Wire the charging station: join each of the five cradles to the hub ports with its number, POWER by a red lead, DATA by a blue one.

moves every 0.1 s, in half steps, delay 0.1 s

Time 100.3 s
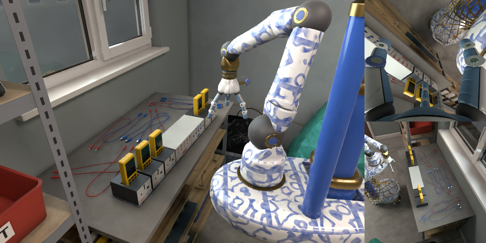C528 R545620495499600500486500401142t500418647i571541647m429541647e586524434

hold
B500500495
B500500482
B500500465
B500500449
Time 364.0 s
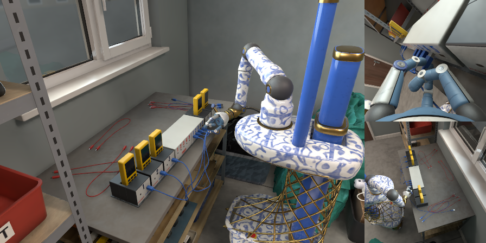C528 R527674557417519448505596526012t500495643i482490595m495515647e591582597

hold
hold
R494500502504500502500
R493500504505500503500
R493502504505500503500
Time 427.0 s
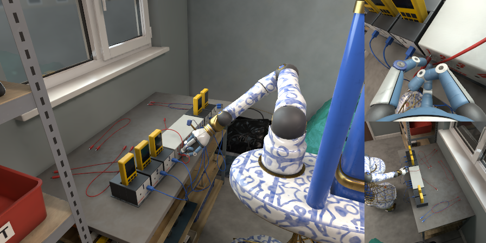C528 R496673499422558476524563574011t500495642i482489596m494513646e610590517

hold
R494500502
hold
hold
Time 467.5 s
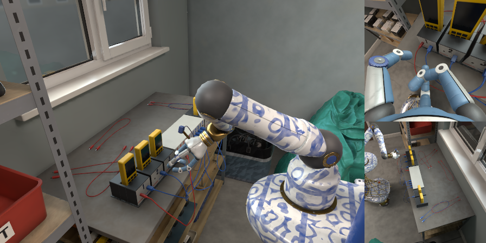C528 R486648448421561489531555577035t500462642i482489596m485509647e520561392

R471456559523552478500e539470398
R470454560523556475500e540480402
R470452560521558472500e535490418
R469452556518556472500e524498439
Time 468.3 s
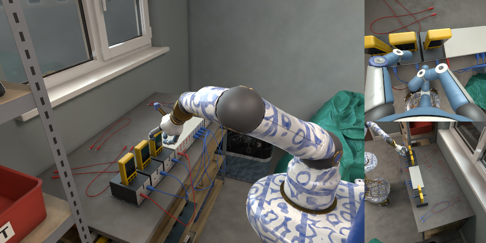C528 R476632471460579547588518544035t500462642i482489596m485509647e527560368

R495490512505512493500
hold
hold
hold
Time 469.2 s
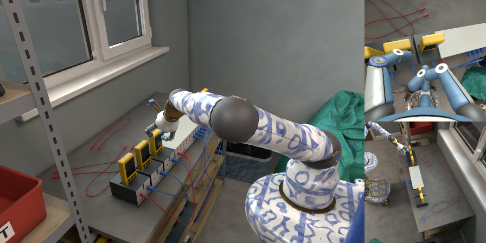C528 R473631474465579551591515539035t500462642i482489596m485509647e522563369

B532500500
B537500500
B540500500
B541499500
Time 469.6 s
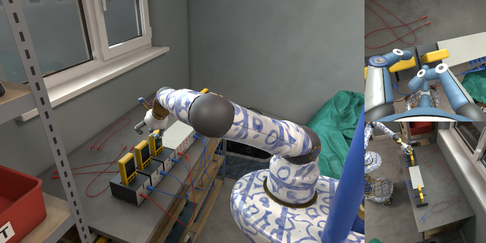C528 R460631481465579551591515539035t500462642i482489596m485509647e508563376

B540499500
B538500500
B535500500
B531500500
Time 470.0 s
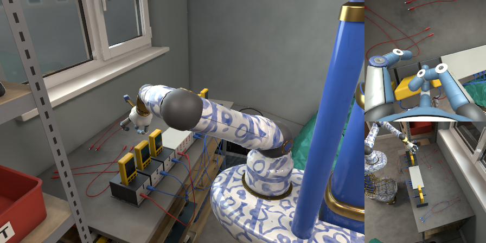C528 R445631489465579551591515539035t500462642i482489596m485509647e494563384

B524499500
B517500500
B509500500
hold
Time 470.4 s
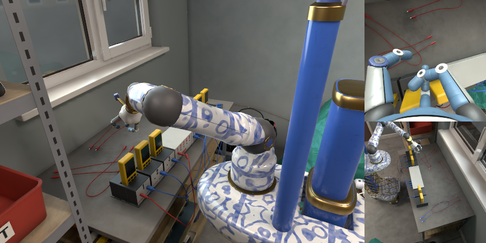C528 R436631494465579551591515539035t500462642i482489596m485509647e486563388

hold
hold
hold
R496520514500510494500
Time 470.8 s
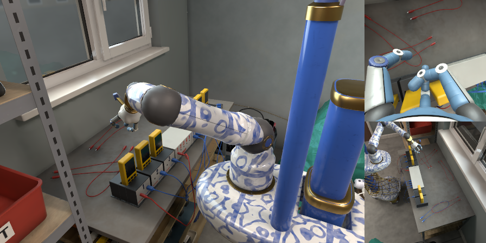C528 R436631494465579551591515539035t500462642i482489596m485509647e487563388

R492544531502520490500
R484570546503532485500
R483588557501540480500e436634542
R482600565500546476500e441644569
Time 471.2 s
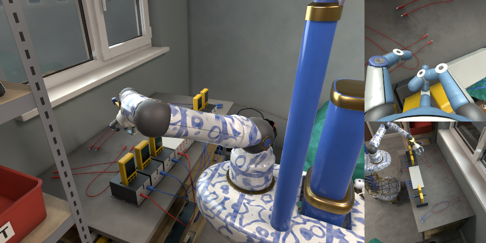C528 R434642501482581556597506522035t500462642i482489596m485509647e475583394

R484602567499548477500e454632597
R489588557498540483500
R488570544498532486500
R490550532499524490500
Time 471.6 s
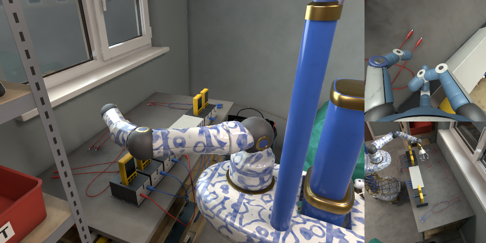C528 R432662515514581556599489490035t500462642i482489596m485509647e469606415

R494534524498516494500
R496516511
R497504503500502500500
hold
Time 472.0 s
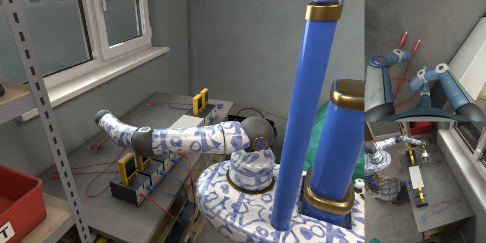C528 R431669519524581554597485480035t500462642i482489596m485509647e469610424

hold
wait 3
R500498500
hold
hold
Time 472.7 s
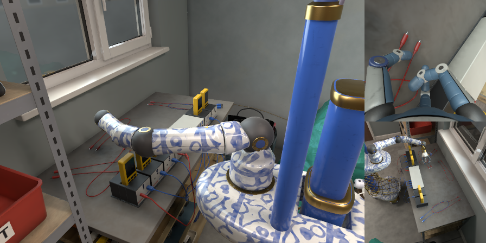C528 R431668519524581554597485480035t500462642i482489596m485509647e469610423

hold
Rt500504499m511493497
hold
hold
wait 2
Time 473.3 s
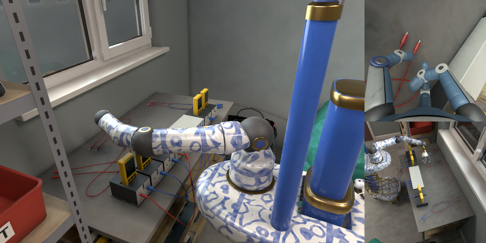C528 R431668519524581554597485480024t500466641i482489596m495502644e469610423

Rm501500500
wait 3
R502512514
R502524530
R503534537
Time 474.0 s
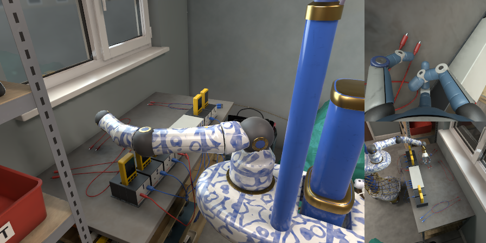C528 R431671522524581554597485480024t500466641i482489596m496502644e469612427

R503538534498498501500
R502534524
R500530513
R500524503
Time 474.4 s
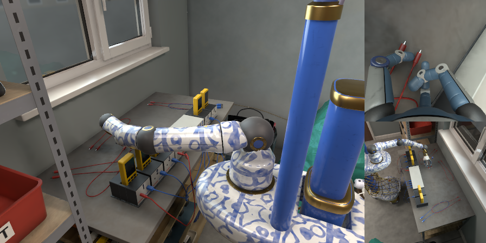C528 R431678527523581554597485481024t500466641i482489596m496502644e470615434

R501516502
R500510500
R500508500
Rt500501498
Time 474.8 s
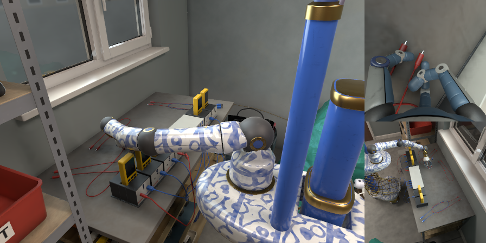C528 R431681528523581554597486481023t500467640i482489596m496502644e471617434

Rt500501498
hold
hold
R497502500500500497500
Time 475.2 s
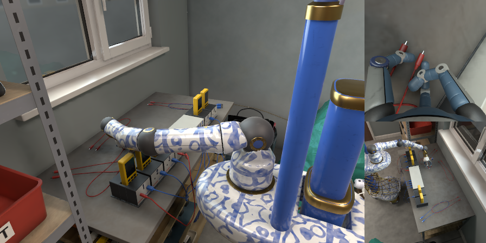C528 R431681528523581554597486481022t500468638i482489596m496502644e471617434

R494504500
R494504500500500497500
R494506500
Rt500498501
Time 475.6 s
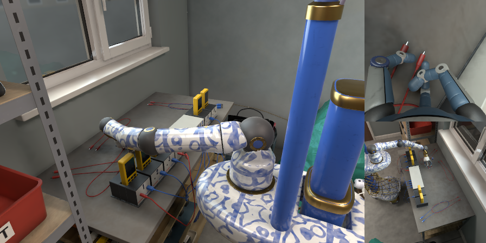C528 R430681528523581554597485480021t500470637i482489596m497503644e471617436

hold
R506506498m499499500
R511506498m499498501
hold
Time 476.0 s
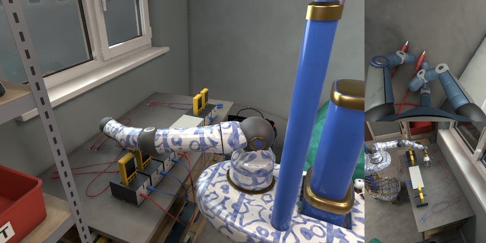C528 R431681528523581554597486480021t500469638i482489596m496502644e471617434

R504504499m500500501
Rm501501500
Rm501501499
hold
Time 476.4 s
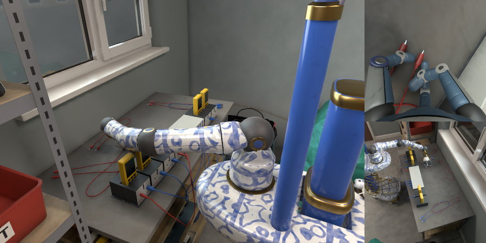C528 R431681527523581554597485481022t500469638i482489596m496502645e471617434

hold
hold
R498504501
R496504501
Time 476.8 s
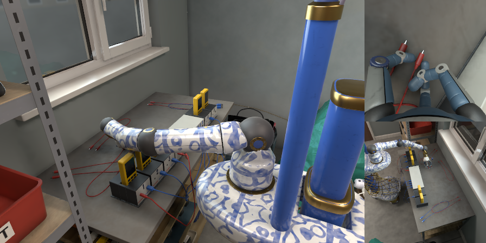C528 R431681528523581554597485480021t500469638i482489596m497502644e471617434

R496506501
R496506501
hold
hold
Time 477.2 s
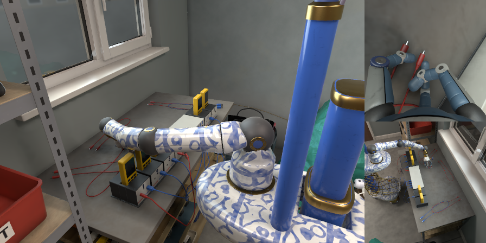C528 R430681528523581554597485480021t500470637i482489596m497502644e471617436

R507506499
R513506500e499510490
R511504498
hold
